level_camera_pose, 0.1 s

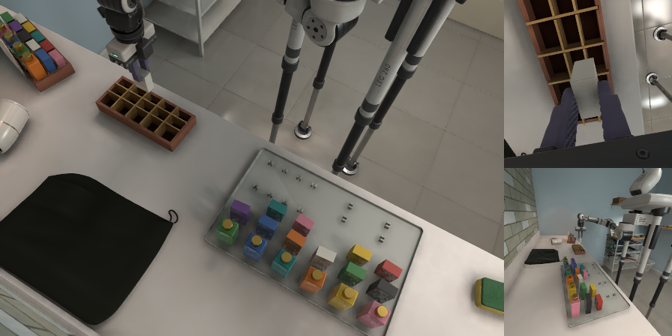R -232 741 644, 1 100 -1, 50 1 87, 21. Base. Camera 901, 5 89 46, 100 -5 0
R442685411501600499550501587021 B500500500

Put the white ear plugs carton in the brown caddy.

R431686420500600500551500586000
